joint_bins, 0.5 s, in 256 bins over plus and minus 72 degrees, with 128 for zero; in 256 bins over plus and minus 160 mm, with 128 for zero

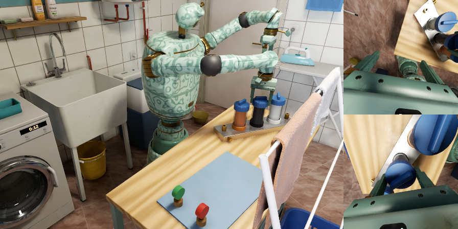R joints 110 5 -99 66 -109 105 -74, 554 -2 1011, 0 0 -100, -98 -19 0, 72. L joints 140 43 -111 93 160 -120 87, 484 247 1167, 0 0 -100, 0 -100 0, 110. Torso joints 294. Base. Camera 835 -1160 1539, -51 72 -47, 82 58 -1

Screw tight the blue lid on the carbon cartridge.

125 128 134 127 120 133 232 150 128 128 128 128 128 128 128 255 128 128 128 128
